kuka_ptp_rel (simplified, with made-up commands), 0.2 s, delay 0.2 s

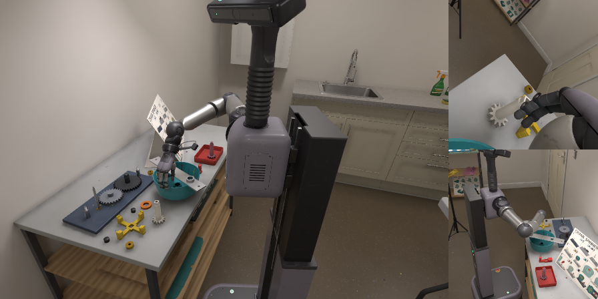R joints 89 87 77 134 -80 -47 -34, 342 -148 123, 0 0 -100, 30 96 0, 42, tips 13 12 105, 20 67 106, 5 66 105, -8 34 55. Torso joints 791. Base. Camera 136 623 688, 0 -88 -47, -100 -1 3

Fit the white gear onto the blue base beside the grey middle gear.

PTP_REL {A1 0.43, A2 -3.33, A3 -0.26, A4 -1.39, A5 0.48, A6 0.37, A7 -0.38}
